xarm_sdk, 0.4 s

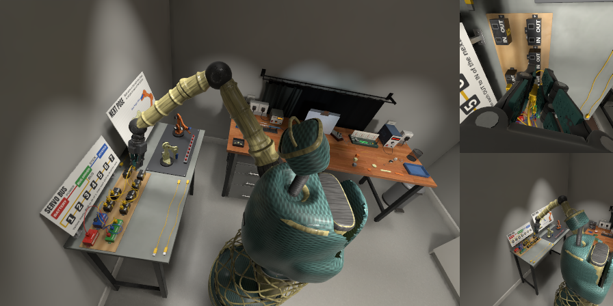R 777 -305 170, 9 24 -97, -93 37 1, 13. Base. Camera 402 508 1140, -10 -71 -70, -99 0 15
arm.set_servo_cartesian([777.1, -304.9, 170.0, 179.5, 14.7, -112.0])
arm.set_gripper_position(99)
base.move(0.0, 0.0, 0.0)

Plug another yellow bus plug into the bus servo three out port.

arm.set_servo_cartesian([804.1, -316.1, 101.7, 179.8, 26.2, -95.4])
arm.set_gripper_position(0)
